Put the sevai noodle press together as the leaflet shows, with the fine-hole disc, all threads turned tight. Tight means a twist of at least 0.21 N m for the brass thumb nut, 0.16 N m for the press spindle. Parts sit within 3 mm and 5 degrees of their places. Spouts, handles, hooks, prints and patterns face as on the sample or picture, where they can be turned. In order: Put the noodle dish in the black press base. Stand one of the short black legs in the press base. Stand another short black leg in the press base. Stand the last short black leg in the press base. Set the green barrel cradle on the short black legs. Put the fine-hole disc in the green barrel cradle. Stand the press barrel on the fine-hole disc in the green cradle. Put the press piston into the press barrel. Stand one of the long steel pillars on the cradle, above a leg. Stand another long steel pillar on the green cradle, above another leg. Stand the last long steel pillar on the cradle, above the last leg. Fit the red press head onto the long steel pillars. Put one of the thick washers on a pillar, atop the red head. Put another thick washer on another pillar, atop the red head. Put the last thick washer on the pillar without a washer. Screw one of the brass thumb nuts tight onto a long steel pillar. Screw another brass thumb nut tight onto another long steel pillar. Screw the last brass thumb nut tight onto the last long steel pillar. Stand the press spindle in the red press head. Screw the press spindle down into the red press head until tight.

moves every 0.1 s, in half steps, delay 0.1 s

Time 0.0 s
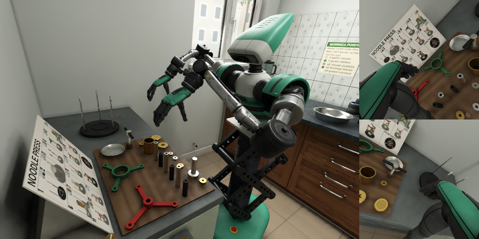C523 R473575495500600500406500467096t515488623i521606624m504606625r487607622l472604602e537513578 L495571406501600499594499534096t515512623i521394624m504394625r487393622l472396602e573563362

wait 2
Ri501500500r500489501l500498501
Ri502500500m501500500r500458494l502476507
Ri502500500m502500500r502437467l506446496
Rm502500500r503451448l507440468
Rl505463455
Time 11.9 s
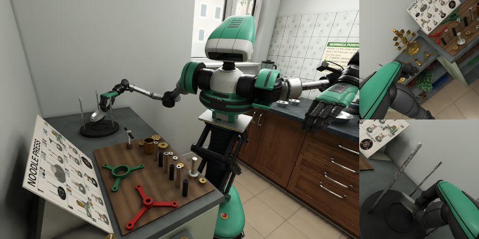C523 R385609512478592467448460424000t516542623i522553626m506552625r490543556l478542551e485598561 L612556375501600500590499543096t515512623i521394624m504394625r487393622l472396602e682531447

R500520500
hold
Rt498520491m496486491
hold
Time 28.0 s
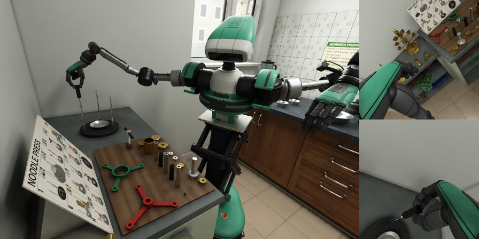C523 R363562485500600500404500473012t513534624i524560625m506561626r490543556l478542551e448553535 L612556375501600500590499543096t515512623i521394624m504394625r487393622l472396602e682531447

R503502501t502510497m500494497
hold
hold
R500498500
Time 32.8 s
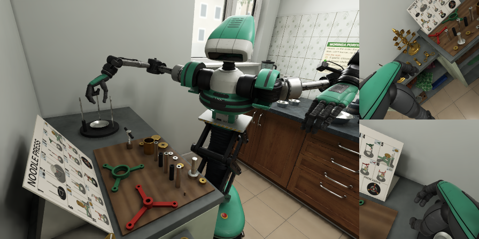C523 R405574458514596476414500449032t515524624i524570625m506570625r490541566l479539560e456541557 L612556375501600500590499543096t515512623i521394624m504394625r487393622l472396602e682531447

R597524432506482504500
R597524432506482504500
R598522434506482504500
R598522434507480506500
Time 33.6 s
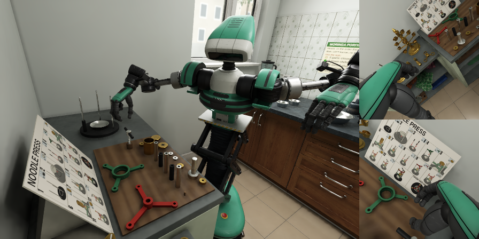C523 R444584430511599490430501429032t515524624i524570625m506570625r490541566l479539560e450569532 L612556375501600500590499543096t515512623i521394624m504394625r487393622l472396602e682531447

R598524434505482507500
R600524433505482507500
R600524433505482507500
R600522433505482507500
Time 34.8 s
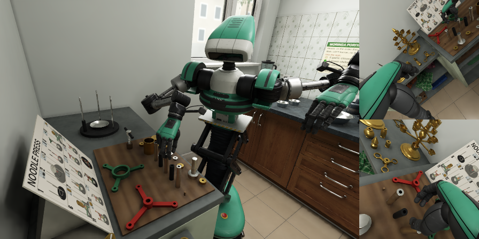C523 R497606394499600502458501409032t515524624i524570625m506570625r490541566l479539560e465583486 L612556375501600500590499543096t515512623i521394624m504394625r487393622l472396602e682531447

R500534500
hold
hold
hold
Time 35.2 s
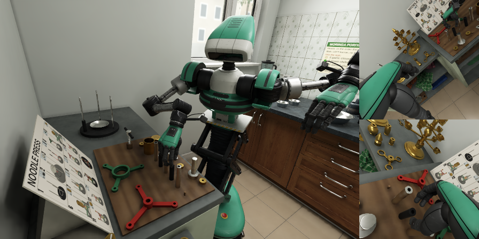C523 R497611394499600501459501409032t515524624i524570625m506570625r490541566l479539560e465585487 L612556375501600500590499543096t515512623i521394624m504394625r487393622l472396602e682531447

R500514500
R500528500t500502500i500497500m500498500
R498538501t500508500i500492500m500492500
R498532501t500511500i500488500m501489500
R500520500t500504500i500497500m501498500
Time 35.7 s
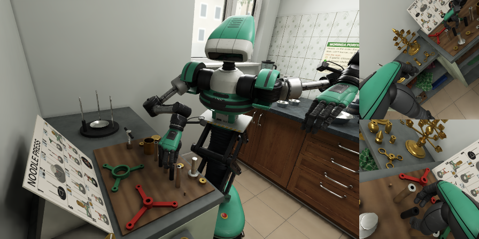C523 R496616394499600501459501409022t515528624i524565626m506565625r490541566l479539560e466587489 L612556375501600500590499543096t515512623i521394624m504394625r487393622l472396602e682531447

Rt500505499i499497499m500499499r500500499l500500499
Rt500508497i499497498m499497498r500500497l500500497
R500500500t501511497i499494499m499494499l501500497
Rt501505498i500497499m500497499r500500497
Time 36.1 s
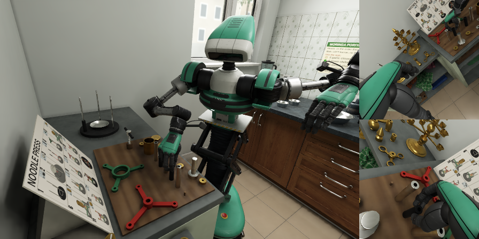C523 R497618394499600501459501409013t515534624i523561625m506562624r490541564l479539558e466587489 L612556375501600500590499543096t515512623i521394624m504394625r487393622l472396602e682531447

Rr500500497l501501497
Rt500505499
R500496500r500500497l500500498
R500488500r500500497l500500498
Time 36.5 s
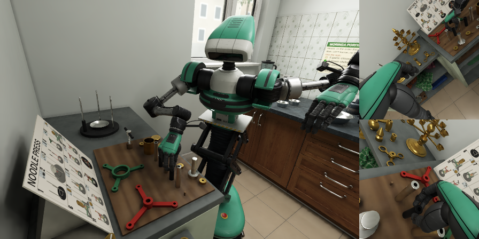C523 R497618394499600501459501409013t515533623i524560625m506562624r490541561l479540555e466587489 L612556375501600500590499543096t515512623i521394624m504394625r487393622l472396602e682531447

R500472500
R501448502
R501422502t501506498i499497499m500497499r499501498l500501499
R500398500t501508498i499496499m500496499e492458471
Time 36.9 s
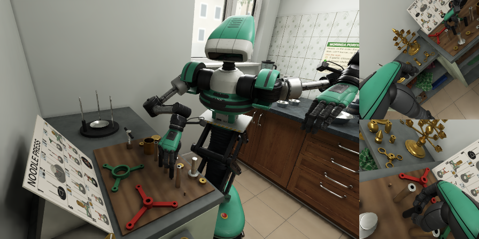C523 R497611394500600501459501409013t515533624i524560625m506562624r491540558l479540553e465585487 L612556375501600500590499543096t515512623i521394624m504394625r487393622l472396602e682531447

R499388503t501509497l500501499e492452466
R496384506500502500500i499495499r500501499l500501499e492450466
R485394520500506500500m500495499e489456481
R463406540500514500500m500495498r500502499l500501499
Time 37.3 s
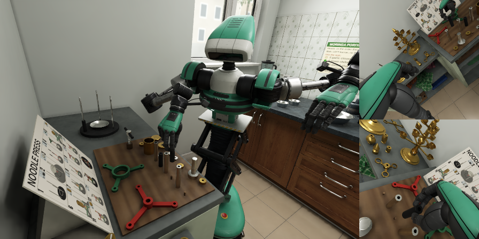C523 R496589395500600501458501409012t515534624i523561625m506562625r490542556l478541551e464575481 L612556375501600500590499543096t515512623i521394624m504394625r487393622l472396602e682531447

R443426559500520500500
R431444573500524500500e452458551
R426458580503526501500e440440574
R423466583503528501500e437426592
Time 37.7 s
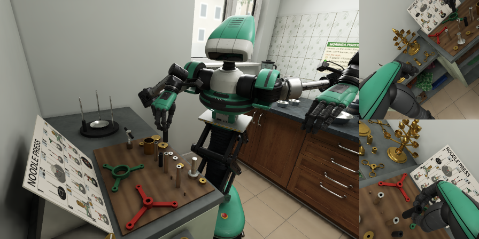C523 R485575406500600500446500416012t515534624i523560625m506561625r490543556l478542551e455567490 L612556375501600500590499543096t515512623i521394624m504394625r487393622l472396602e682531447

R423470583502528499500e449430598
R421472584500528500500e463450596
R421470584500528500500e478470590
R423470583502528499500e486480584
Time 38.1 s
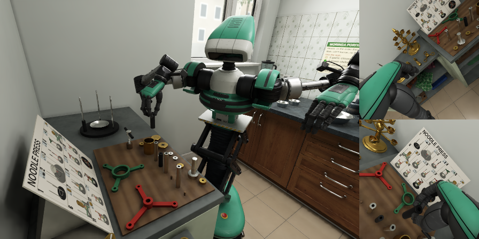C523 R470569423500600500430500428012t515534624i523560625m506561625r490543556l478542551e447557510 L612556375501600500590499543096t515512623i521394624m504394625r487393622l472396602e682531447

R423472583502528499500e492480584
R422472581502528499500e496480587
R422470581500528500500
R423470583501528502500
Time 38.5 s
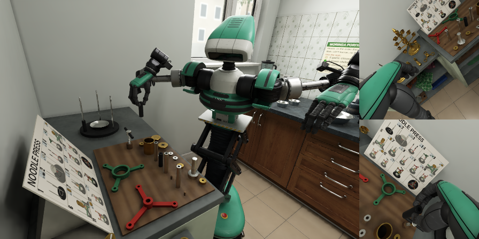C523 R454563440501600500418501443012t515534624i523560625m506561625r490543556l478542551e446553527 L612556375501600500590499543096t515512623i521394624m504394625r487393622l472396602e682531447

R423472583503528501500
R423472583502528499500
R422470581500528500500
R423470583500528500500
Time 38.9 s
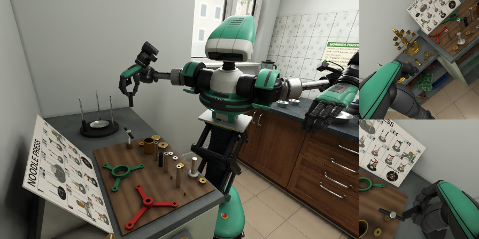C523 R439558457501600500408501460012t515534624i523560625m506561625r490543556l478542551e450548543 L612556375501600500590499543096t515512623i521394624m504394625r487393622l472396602e682531447

R423470583501528502500
R424470581501528502500
R424470581501528502500
R422472581500530500500
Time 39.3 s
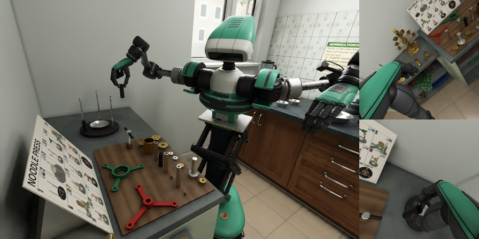C523 R425553472500600500403500476012t515534624i523560625m506561625r490543556l478542551e454545553 L612556375501600500590499543096t515512623i521394624m504394625r487393622l472396602e682531447

R423474583500530500500
R423476583500528500500
R427484579501526502500
R434498570501524502500
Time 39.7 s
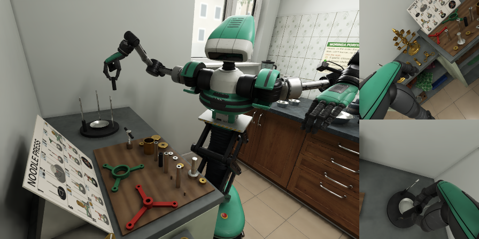C523 R408547491501600499400501498012t515534624i523560625m506561625r490543556l478542551e459541561 L612556375501600500590499543096t515512623i521394624m504394625r487393622l472396602e682531447

R454516550501518502500
R476532525
R494532507
R502518499
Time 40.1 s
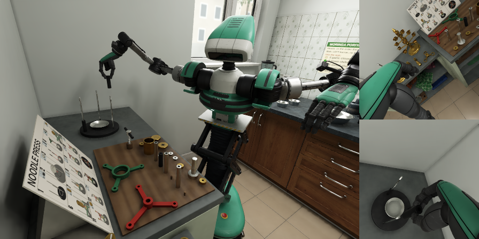C523 R400550500500600500400500509012t515534624i523560625m506561625r490543556l478542551e462539565 L612556375501600500590499543096t515512623i521394624m504394625r487393622l472396602e682531447

R502504499500500500500
hold
hold
R501514497
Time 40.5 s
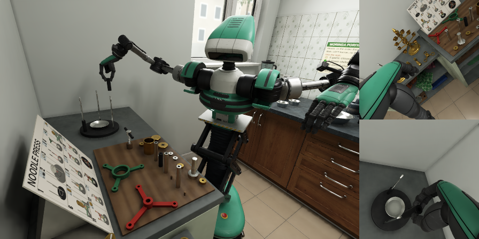C523 R400553500500600500400500509012t515534624i523560625m506561625r490543556l478542551e463538566 L612556375501600500590499543096t515512623i521394624m504394625r487393622l472396602e682531447

R501530497
R501536497
R500530500
R500520500e505504507
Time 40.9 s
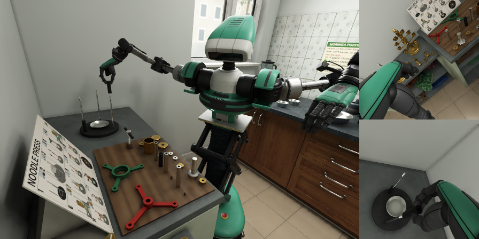C523 R400557499500600500400500509012t515534624i523560625m506561625r490543556l478542551e464538568 L612556375501600500590499543096t515512623i521394624m504394625r487393622l472396602e682531447

R500512500t501508498m500494498
R502506499
R500504500
R500506500
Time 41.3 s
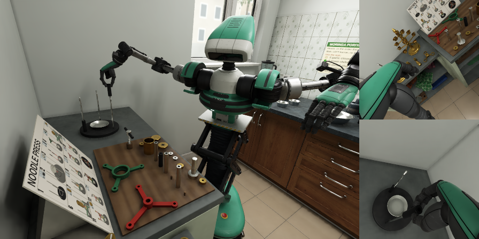C523 R400561499500600500400500509012t515533624i523560625m507561625r490543556l478542551e465538569 L612556375501600500590499543096t515512623i521394624m504394625r487393622l472396602e682531447

R500508500
hold
hold
hold
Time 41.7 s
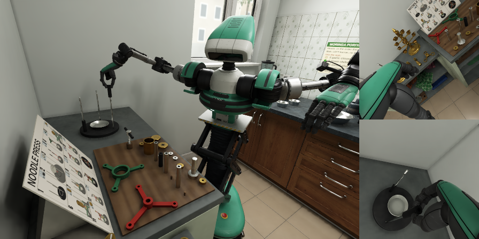C523 R400562499500600500400500509012t515533624i523560625m507561625r490543556l478542551e465538569 L612556375501600500590499543096t515512623i521394624m504394625r487393622l472396602e682531447

R503520501496500500500
R503544503489500500500
R502564506481500502500
R501570508472500501500
